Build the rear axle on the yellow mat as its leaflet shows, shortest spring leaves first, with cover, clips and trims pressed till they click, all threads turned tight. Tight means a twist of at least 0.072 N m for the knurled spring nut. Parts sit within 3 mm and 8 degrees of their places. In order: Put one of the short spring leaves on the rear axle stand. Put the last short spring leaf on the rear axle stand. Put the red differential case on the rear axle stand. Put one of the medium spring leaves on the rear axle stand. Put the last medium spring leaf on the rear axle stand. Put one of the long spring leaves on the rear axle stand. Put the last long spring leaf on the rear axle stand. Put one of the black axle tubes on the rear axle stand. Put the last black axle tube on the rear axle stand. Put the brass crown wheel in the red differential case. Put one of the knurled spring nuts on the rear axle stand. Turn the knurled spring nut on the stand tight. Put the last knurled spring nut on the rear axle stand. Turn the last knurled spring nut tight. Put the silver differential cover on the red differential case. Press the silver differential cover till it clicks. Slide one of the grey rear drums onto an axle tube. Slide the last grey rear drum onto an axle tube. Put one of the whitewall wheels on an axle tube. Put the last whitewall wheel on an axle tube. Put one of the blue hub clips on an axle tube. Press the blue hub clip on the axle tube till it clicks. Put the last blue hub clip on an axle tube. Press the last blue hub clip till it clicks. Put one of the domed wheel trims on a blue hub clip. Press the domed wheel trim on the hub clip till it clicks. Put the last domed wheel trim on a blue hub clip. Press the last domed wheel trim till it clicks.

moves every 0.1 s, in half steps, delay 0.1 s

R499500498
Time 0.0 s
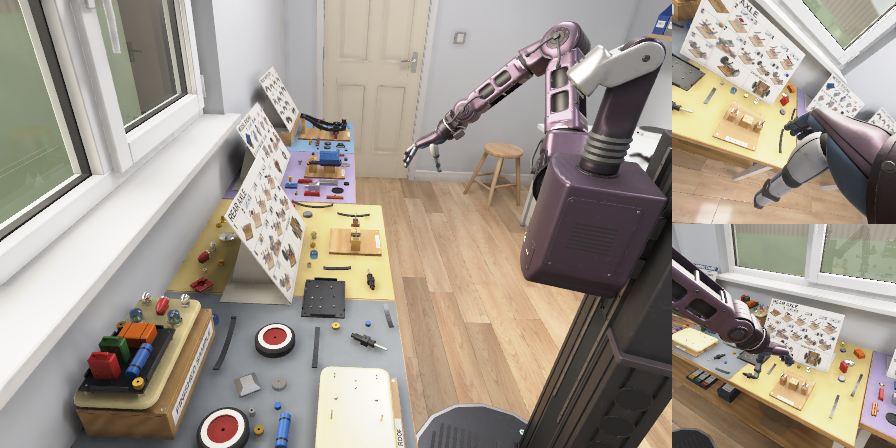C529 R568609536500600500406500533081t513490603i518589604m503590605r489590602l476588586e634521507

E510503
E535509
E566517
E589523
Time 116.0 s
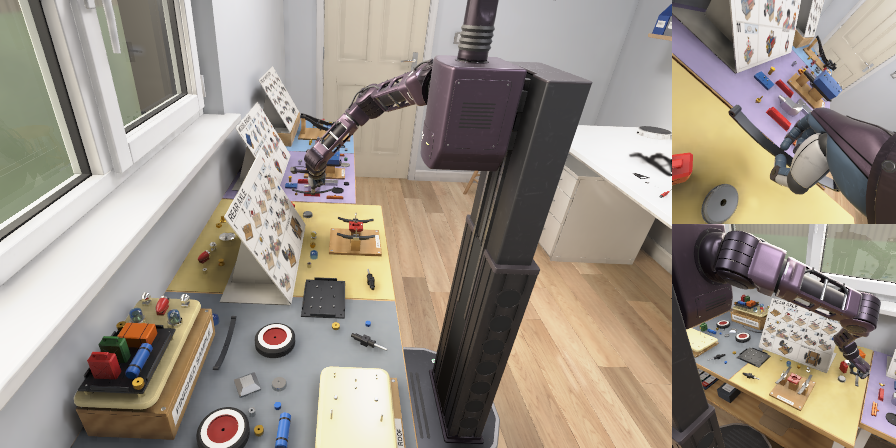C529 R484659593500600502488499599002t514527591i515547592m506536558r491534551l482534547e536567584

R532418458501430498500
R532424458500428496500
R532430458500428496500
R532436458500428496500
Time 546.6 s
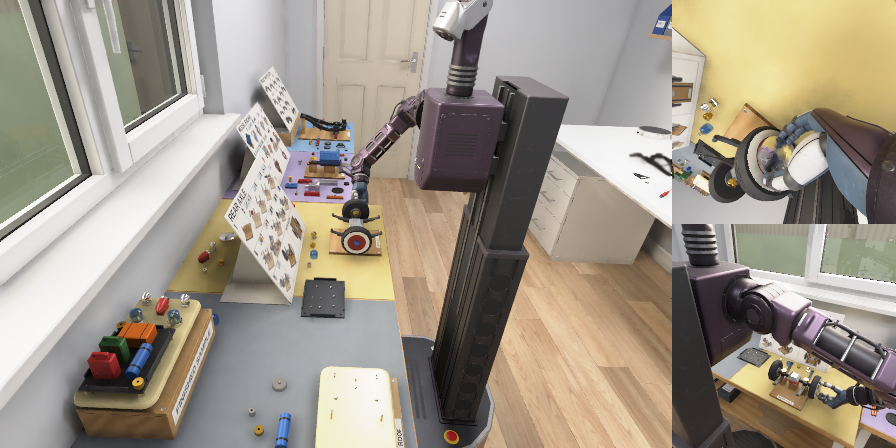C529 R521662565495500400500600500047t513508605i520569605m505568605r491535549l482534545e569587609

R501498498
hold
hold
hold
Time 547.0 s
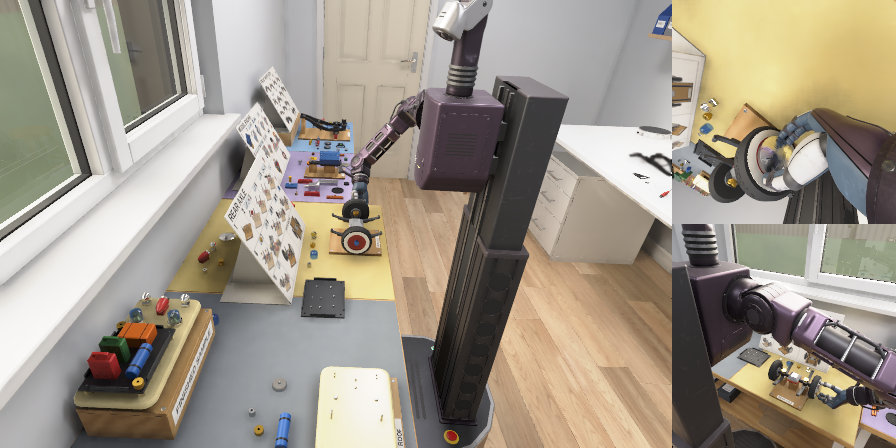C529 R522662565495500400500600500047t513509605i520569605m505568605r491535549l482534545e569587609

R499500497
hold
Rt500504500i500499500m500498500
Rt500501500i500499500m500499500
Rt500498500i500502500m500502500
Rt500496500i500504500m500504500
Rt500494500i500507500m500508500r500500501l500500501
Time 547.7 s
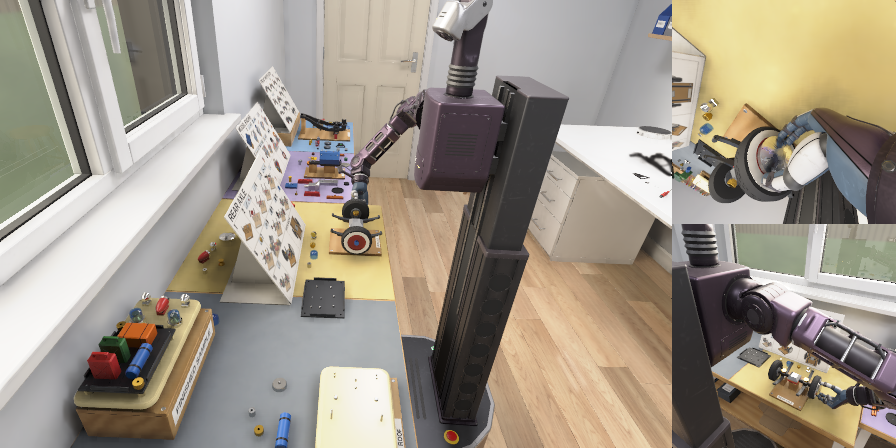C529 R521662565495500400500600500050t513507605i520570606m505569605r491535549l482534545e569587609

Rt500493500m500508500
Rm500507500r500500502
Rt500498500l500500501
R499500502t500501500m501500500r500499505l501499504
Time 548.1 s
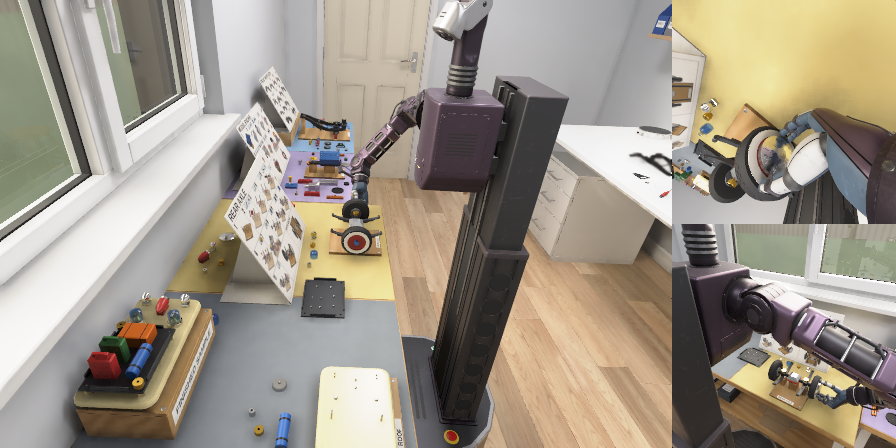C529 R521662565495500400500600500064t513501605i520576606m505577605r491535551l482534546e569587609

R501500509t500506500i500498500m500495500r500499503l501499503
R500498515t500507500i500497500r500500499l501500500
R501498520
R500500517t500505500i500493500m500493500r500500502l500500502
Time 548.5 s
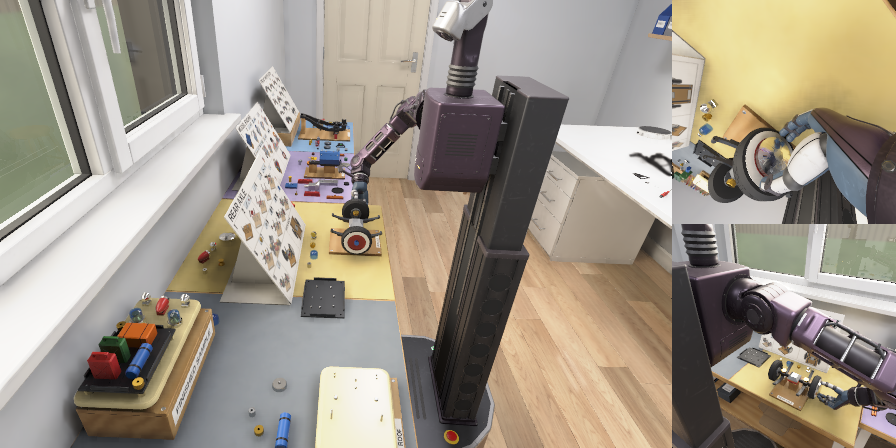C529 R522662568495500400500600500055t513506605i520574606m505574605r491534553l482533548e569587609

R498500506t500510500i500489500m500488500
Rt500510500i500489500m500488500
Rt500510500i500488500m500488500
Rt500510500i500488500m500489500
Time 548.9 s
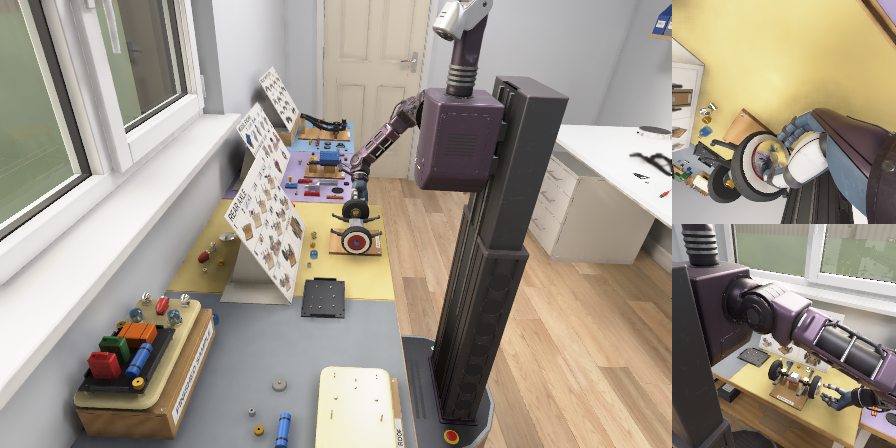C529 R521662569495500400500600500034t513515605i520563606m505562605r491534556l482533550e569587609

Rt500509500i500494500m500495500
Rt500504500i500495500m500496500
Rt500501499i500498499
Rt500505498i500495499m500496499r500500499l500500499
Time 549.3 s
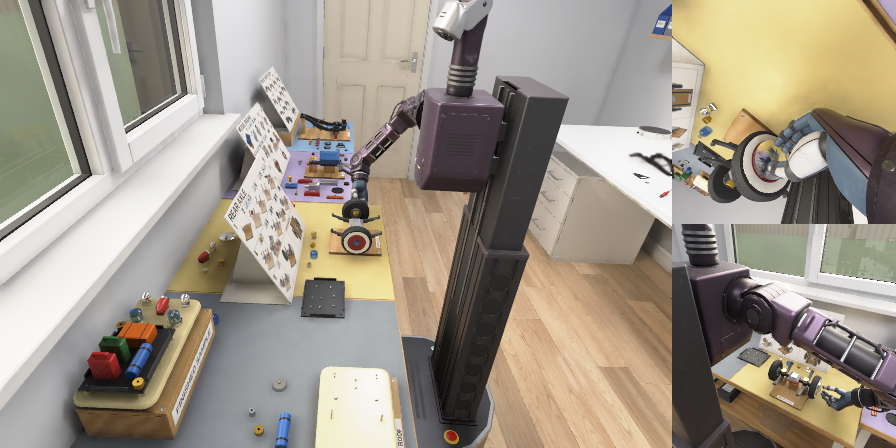C529 R521662569495500400500600500017t513524605i520554606m505554605r491534556l482533550e569587609

R500498496t500503499i500498499m500499499r500499500
R499498491t500507499i500497500m500498499r500500498l500500498
R499500487t500505499r500500497l501500498
R500500485
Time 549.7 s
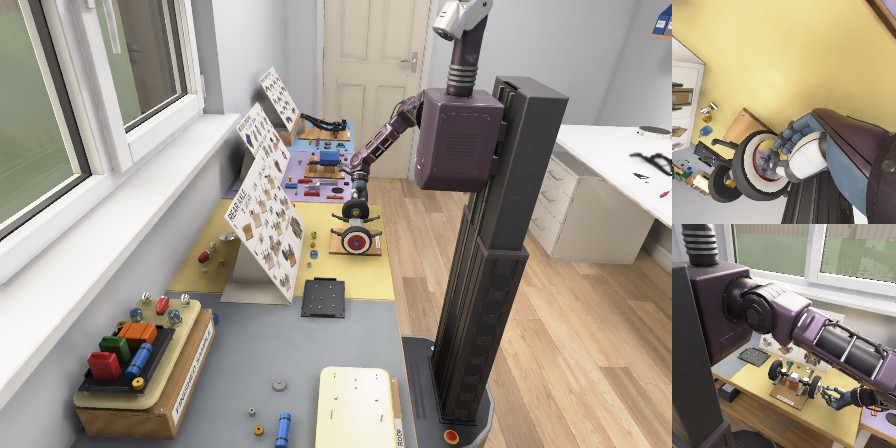C529 R521662568495500400500600500009t513529603i520550605m505551604r491534554l482533549e569587609

R500500485t499496501i500503500m500502501r500500502l500500501
R500498483r500500502
R500498483i500505501m500503502
R501498481t499494502i500504501m500504502r500500501l500500501
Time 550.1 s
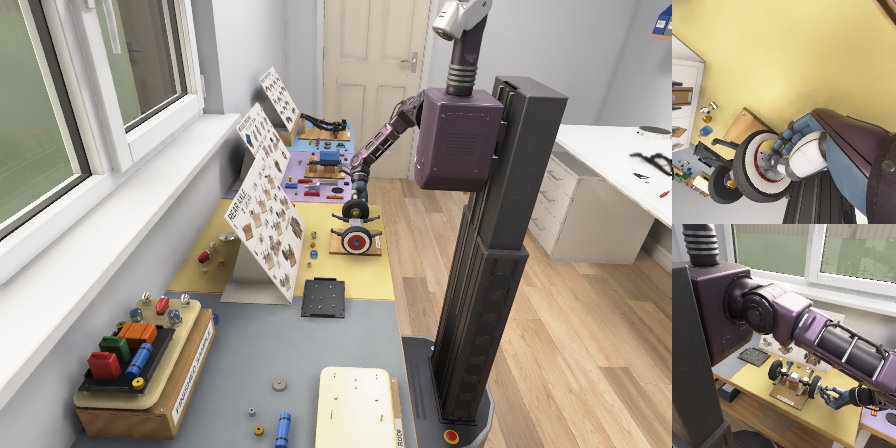C529 R521662567495501400500600501007t513531603i520551605m505550604r492534555l482533549e569587609

Rt499493502
R499498480t499492502m500505502
Rt499491503m500506503
hold
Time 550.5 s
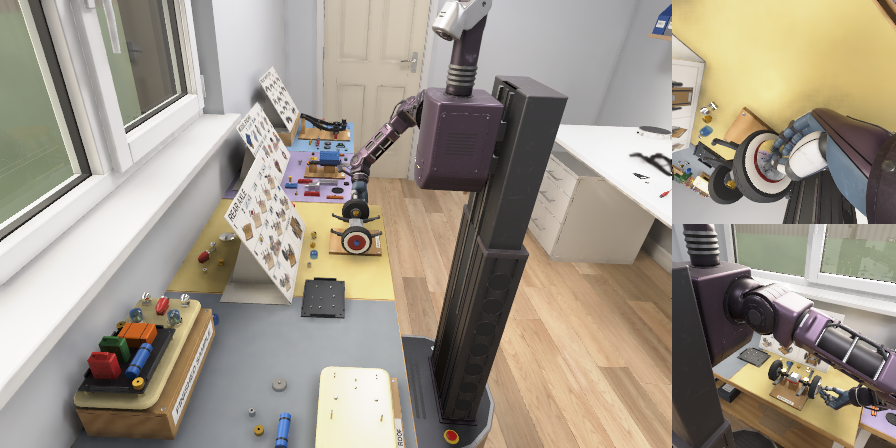C529 R521662567495501400500600501010t513530603i520554605m505551604r492534555l482533550e569587609

R501498481t499490503i500499500m501506503
Rt499489502
Rt499488502
Rt499488502i500499500
R500496478t499488502
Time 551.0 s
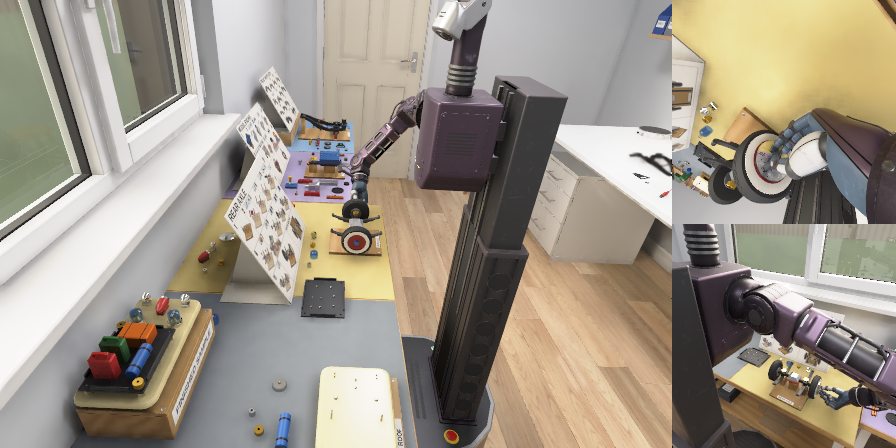C529 R521663567495501400500600501012t513528604i520553605m506553605r492534555l482533550e569587609

R500496483t499479501i500509500m500515502
R500496494t500464498i500521500m500529500
R501498507t500464496i500522500m499534499
R501500518t500489498m499529497
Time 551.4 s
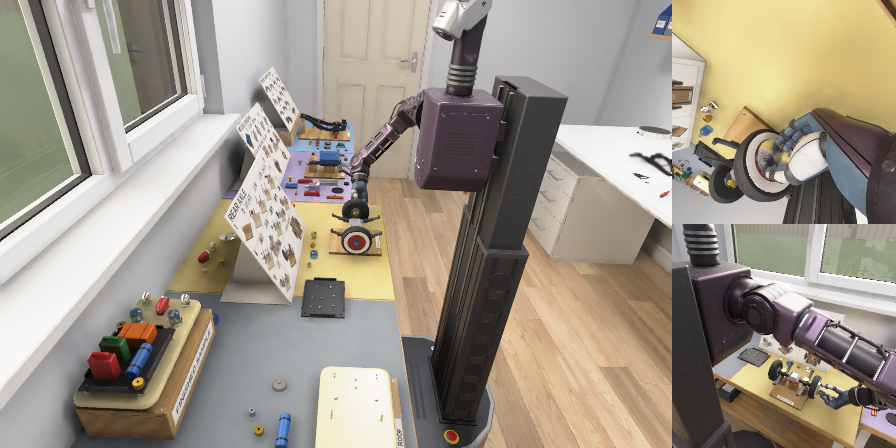C529 R521662567495500400500600500053t513502605i520566606m506570606r492534555l482533550e569587609

R500500522t500505500m500503499
Rt501510502m500492501
Rt500506501m500490502
Rm500494501
